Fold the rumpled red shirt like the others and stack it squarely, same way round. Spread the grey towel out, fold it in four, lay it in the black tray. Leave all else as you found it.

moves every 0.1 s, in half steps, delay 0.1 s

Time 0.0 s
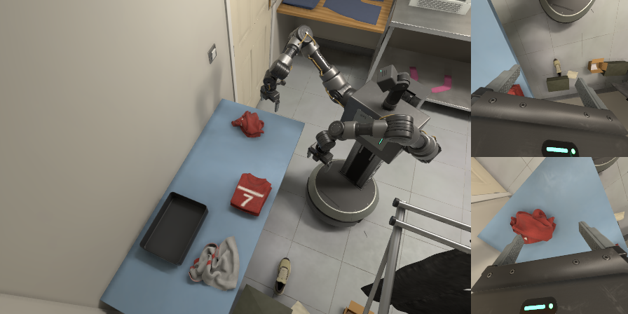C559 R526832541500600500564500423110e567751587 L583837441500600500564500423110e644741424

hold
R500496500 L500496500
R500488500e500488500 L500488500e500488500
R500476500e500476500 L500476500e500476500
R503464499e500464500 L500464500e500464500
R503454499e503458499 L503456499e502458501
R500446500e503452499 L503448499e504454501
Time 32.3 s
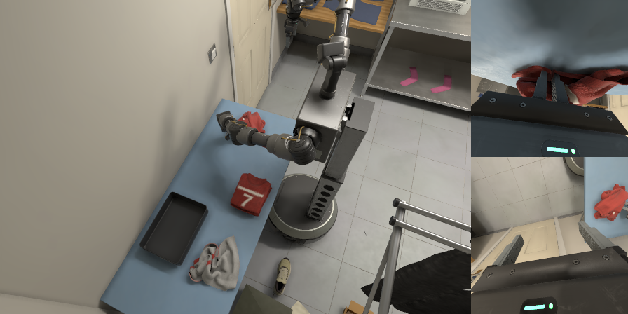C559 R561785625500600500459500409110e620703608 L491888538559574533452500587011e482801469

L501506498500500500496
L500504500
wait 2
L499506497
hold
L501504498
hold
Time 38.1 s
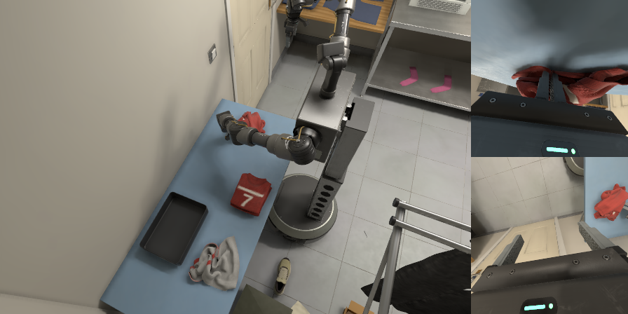C559 R561785625500600500459500409110e620703608 L491888538559574533452500587005e482801470

hold
L494502494
L487500487
L480496483
L479492480
L478488478
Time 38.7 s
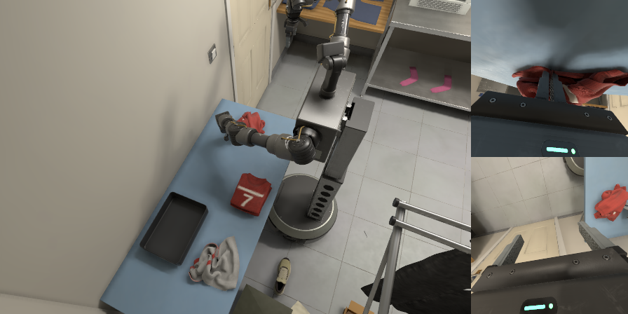C559 R561785625500600500459500409110e620703608 L489887536559574533451500587005e480801468

L477486475
L475482475
L475480475499500502495
L477478475
L479476474
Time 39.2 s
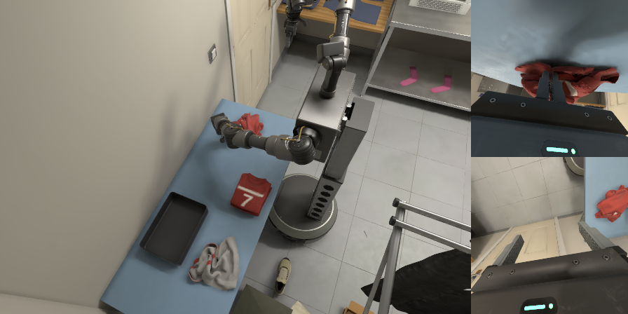C559 R561785625500600500459500409110e620703608 L483884530558575533451500587005e475798462

L482472477502500501500
L482468477505500504500
L485464476508500507500
L485458474508502509500
L490452473508502509500
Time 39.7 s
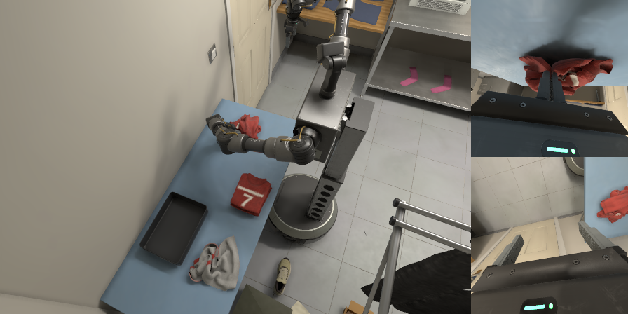C559 R561785625500600500459500409110e620703608 L478876524556575535451496587003e467794450

L490448473508502509500
L492444472510500508500
L494442473510502508500
L495438471510502508500
L497434472510502509500
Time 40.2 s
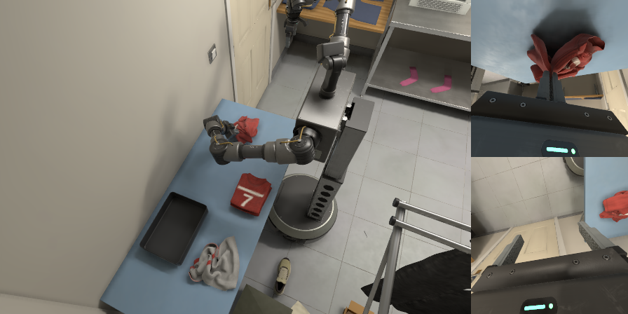C559 R561785625500600500459500409110e620703608 L476863517550577540453485587003e460789433

L499434472510502509500
L500432475510502509500
L497432476510502508500
L499432477510502508500
L499434478508502507500
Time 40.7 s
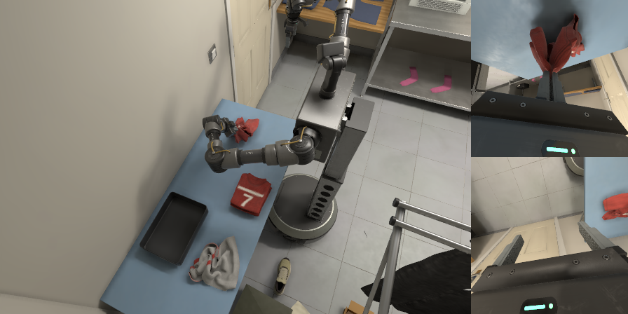C559 R561785625500600500459500409110e620703608 L475846511544577546456474586003e457782419

L499432478508502507500e494460460
L501434479506502506500
L500434481507502504500
L500432481507500504500
L500434481507502504500
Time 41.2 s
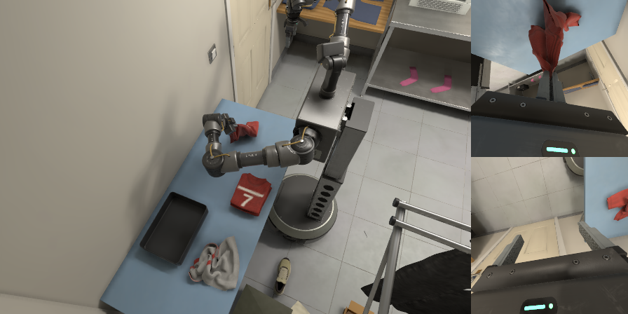C559 R561785625500600500459500409110e620703608 L475829505540577550459466585003e456773409

L500434481506502506500
L500434481504502506500
L500432481507502504500
L499434483507502504500
L499434483507502504500
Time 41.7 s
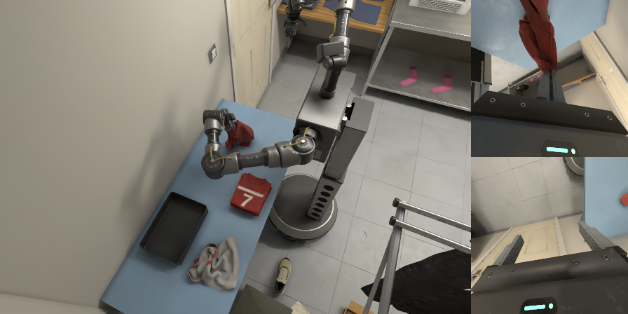C559 R561785625500600500459500409110e620703608 L475812500537576554462460583003e456764401

L501434484505502504500
L501436485505502504500
L503438486506502506500e507464479
L503440486506500506500e508462475
L503440486505500504500
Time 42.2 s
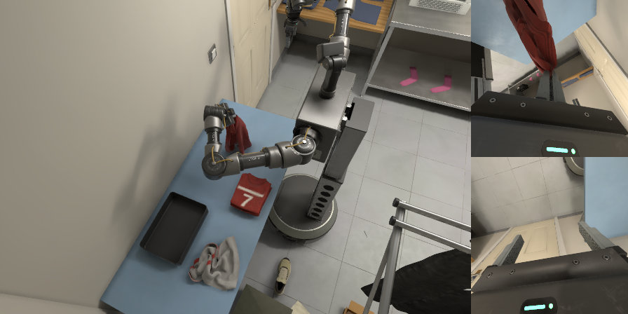C559 R561785625500600500459500409110e620703608 L475796496534575557465454581003e457756396

L502442488505502504500
L501442490505502504500
L501446490505502504500
L503448492505502504500
L503450492505502504500
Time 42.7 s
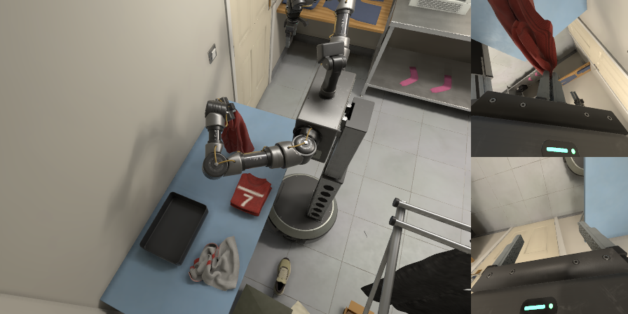C559 R561785625500600500459500409110e620703608 L475782493532574560467449580003e459748392

L504452493505500504500
L503454492505500504500
L503458492
L502460494503502503500
L503464497503502503500
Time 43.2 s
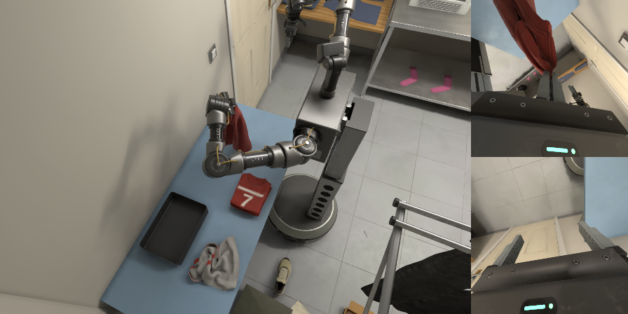C559 R561785625500600500459500409110e620703608 L476770492530572562469445578003e461743390

L503468497503502503500
L503472497504500501500
L503474497504500501500
L501478496
L501486498
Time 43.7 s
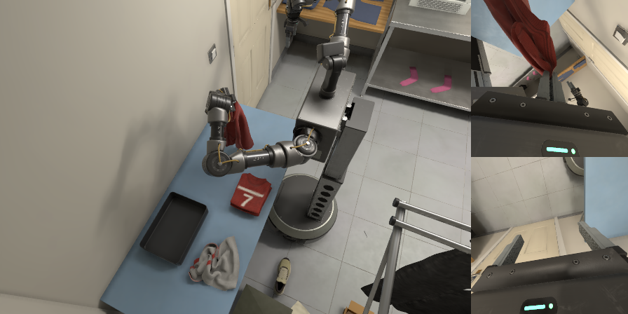C559 R561785625500600500459500409110e620703608 L477762491529571564471443577003e462739389

hold
hold
hold
hold
hold
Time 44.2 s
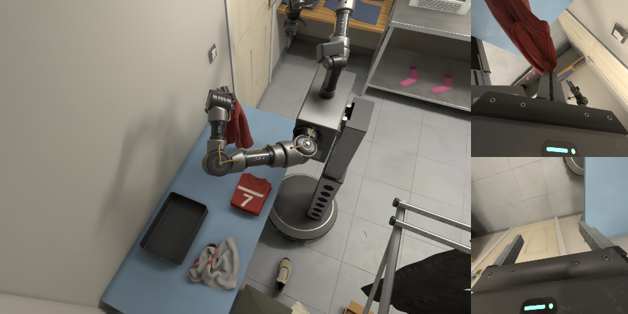C559 R561785625500600500459500409110e620703608 L477760491529571564471443577003e462738389

hold
hold
hold
hold
hold
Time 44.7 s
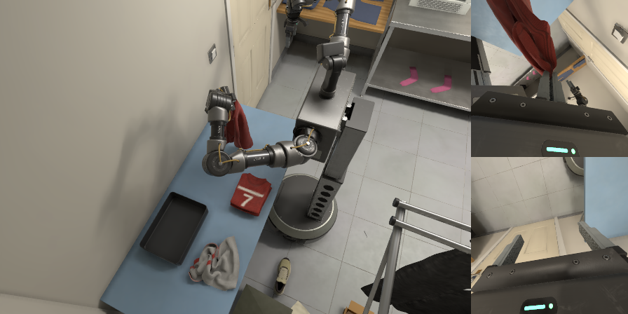C559 R561785625500600500459500409110e620703608 L477760491529571564471443577003e462738389

hold
hold
hold
hold
hold
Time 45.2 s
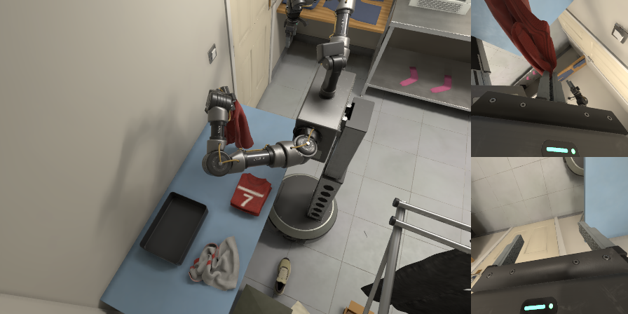C559 R561785625500600500459500409110e620703608 L477760491529571564471443577003e462738389

hold
hold
hold
hold
hold
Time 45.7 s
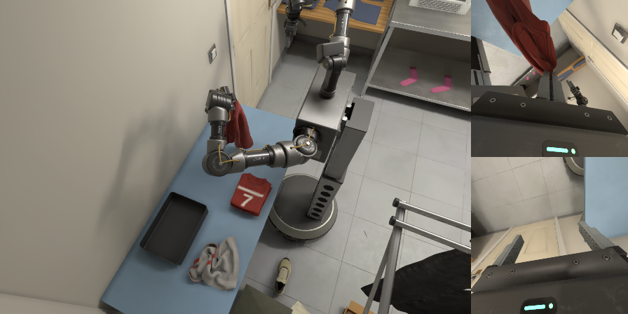C559 R561785625500600500459500409110e620703608 L477760491529571564471443577003e462738389

hold
L500500500501500503500
L500500500501502503500
L500500500503506505500
L502500501502508507500
L502500501502510507500
L501500503501510509500
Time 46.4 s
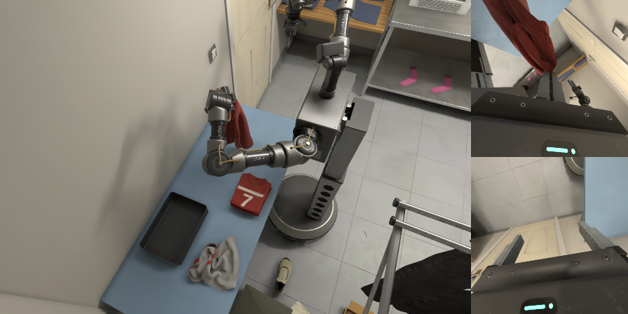C559 R561785625500600500459500409110e620703608 L477760491529571564475441577003e462738389

L501500503503512509500
L501500503503512509500
L501502503503514511500
L503502503504514512500
L503502503504514512500
